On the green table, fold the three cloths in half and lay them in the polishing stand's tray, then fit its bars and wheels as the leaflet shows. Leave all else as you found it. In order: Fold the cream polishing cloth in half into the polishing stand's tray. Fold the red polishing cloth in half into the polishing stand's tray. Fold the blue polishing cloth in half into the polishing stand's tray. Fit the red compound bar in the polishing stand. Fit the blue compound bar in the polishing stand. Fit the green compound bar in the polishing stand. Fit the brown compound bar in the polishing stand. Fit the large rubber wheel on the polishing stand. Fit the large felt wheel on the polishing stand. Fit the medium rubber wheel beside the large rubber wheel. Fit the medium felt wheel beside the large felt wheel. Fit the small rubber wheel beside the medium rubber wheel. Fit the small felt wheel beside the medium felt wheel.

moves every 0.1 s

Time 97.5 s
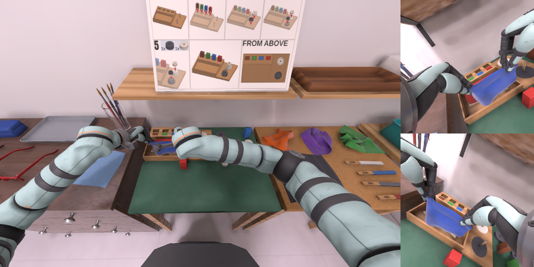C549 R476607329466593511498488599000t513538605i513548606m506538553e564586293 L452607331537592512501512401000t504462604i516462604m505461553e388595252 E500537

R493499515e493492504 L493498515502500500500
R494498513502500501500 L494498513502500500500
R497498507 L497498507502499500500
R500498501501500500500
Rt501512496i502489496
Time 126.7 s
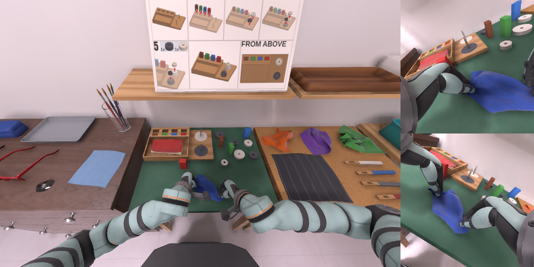C549 R522638291463593499498500600000t513534605i513551605m505537558e612597260 L497640301533594508526499403000t513464606i513452605m505462553e421621248 E500537

R500498500t500480499i500514500
R501498500i500507500m500499503
Rm500500501
R500498499t500498500
hold
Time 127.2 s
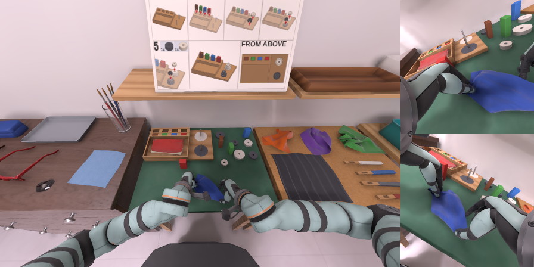C549 R522638292463593499498500600023t513514604i513564605m505537562e613596260 L497640301533594508526499403000t513464606i513452605m505462553e421621248 E500537

hold
R503494499e504493503 L500495500500501500500
R507489500 L501490500500502500500
R509486500 L501487500500502500500
R509485500 L501485499501502500500
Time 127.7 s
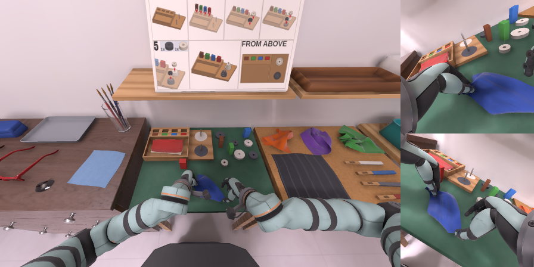C549 R525634291463593499498500600024t513514605i513564605m505537562e616592260 L497637301533594507523499403000t513464605i513452605m505462553e422621249 E500537

R509486501e510490497 L502483499501503500500
R508486502500500501500e505515474 L503482500500503500500
R508487503e494544448 L503481501500503500500
R511489504500500501500e483551441 L503480501500504500500
R513491506e486532459 L504479501500504500500
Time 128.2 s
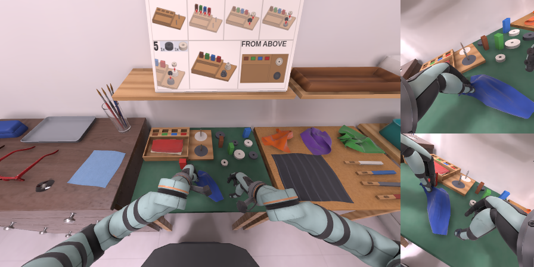C549 R530628293462592498498501600024t513514605i513564605m505537562e615604243 L499628302534594506517500402000t513464605i513452605m505462553e426621252 E500537

R512492507501501501500e498508483 L505479502501503500500
R509492508501501502500 L505479503500503500500
R508492508 L504478503500504500500e513497511
R508492507500500502500 L504477501500504500500e512497511
R507493506500500502500 L503477501500503500500e513497510
